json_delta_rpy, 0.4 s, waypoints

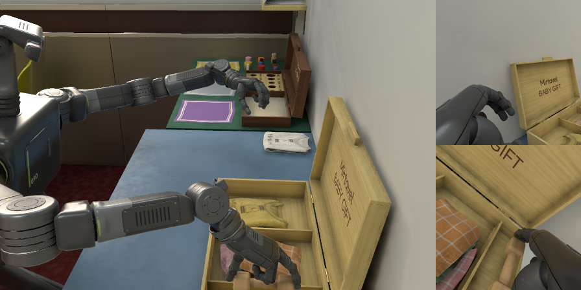R 694 -287 901, -1 -3 -100, 100 0 -1, 96, tips 15 -13 123, 22 126 113, 3 125 121, -10 40 66, -21 39 60. L 680 317 1030, 22 -74 -63, -79 25 -57, 37, tips 15 -21 124, 24 -73 125, 6 -73 125, -10 -41 66, -21 -39 60. Base. Camera 671 -940 1561, -8 88 -47, 100 8 -1

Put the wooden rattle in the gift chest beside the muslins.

{"right": {"position": {"x": 1.2, "y": -0.1, "z": -0.1}, "rotation": {"roll": 0.0, "pitch": -0.3, "yaw": -0.1}, "thumb": {"thumb_x": 0.1, "thumb_y": 12.8, "thumb_z": 3.3}, "index": {"index_x": -0.7, "index_y": -4.9, "index_z": 3.4}, "middle": {"middle_x": 0.0, "middle_y": -9.0, "middle_z": 3.5}, "ring": {"ring_x": 0.0, "ring_y": -0.4, "ring_z": 0.4}, "little": {"little_x": 0.2, "little_y": 0.0, "little_z": 0.1}}, "left": {"position": {"x": -0.1, "y": 0.4, "z": -0.2}, "rotation": {"roll": -0.1, "pitch": 0.0, "yaw": 0.0}, "thumb": {"thumb_x": -0.1, "thumb_y": 0.8, "thumb_z": 0.1}, "index": {"index_x": -0.3, "index_y": -0.8, "index_z": 0.0}, "ring": {"ring_x": 0.0, "ring_y": 0.6, "ring_z": 0.4}, "little": {"little_x": -0.3, "little_y": -0.3, "little_z": -0.6}}, "base": {"forward": -0.1, "left": 0.3, "turn_left": 0.0}}
